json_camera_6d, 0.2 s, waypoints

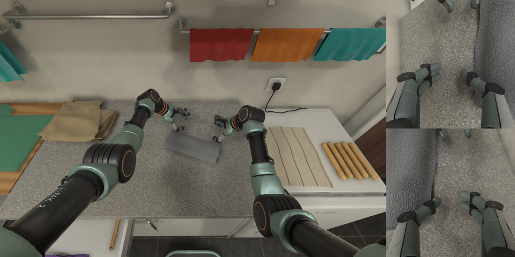R 107 18 818, -42 26 87, 24 -89 39, 34, tips 0 -26 146, 12 25 147, -12 25 147. L -40 -29 851, 57 35 74, -24 94 -26, 35, tips 0 26 145, 12 -26 146, -12 -25 147. Base. Head 0 50. Camera 837, 0 -64 -77
{"right": {"position": [0.107, 0.018, 0.818], "rotation": [-0.872, -0.376, -0.312, 0.245, -0.889, 0.388], "gripper": 0.034, "thumb": [0.000, -0.026, 0.146], "index": [0.012, 0.025, 0.147], "middle": [-0.012, 0.025, 0.147]}, "left": {"position": [-0.040, -0.029, 0.851], "rotation": [0.785, 0.031, -0.619, -0.240, 0.936, -0.259], "gripper": 0.035, "thumb": [0.000, 0.026, 0.145], "index": [0.012, -0.026, 0.146], "middle": [-0.012, -0.025, 0.147]}, "base": [0.000, 0.000, 0.000], "head": [0.000, 0.879]}

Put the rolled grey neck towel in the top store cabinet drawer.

{"right": {"position": [0.108, 0.016, 0.820], "rotation": [-0.872, -0.374, -0.316, 0.246, -0.892, 0.378], "gripper": 0.035, "thumb": [0.000, -0.026, 0.146], "index": [0.012, 0.025, 0.147], "middle": [-0.012, 0.025, 0.146]}, "left": {"position": [-0.039, -0.030, 0.853], "rotation": [0.784, 0.038, -0.620, -0.240, 0.939, -0.246], "gripper": 0.035, "thumb": [0.000, 0.027, 0.146], "index": [0.012, -0.026, 0.146], "middle": [-0.012, -0.025, 0.147]}, "base": [0.000, 0.000, 0.000], "head": [0.000, 0.879]}
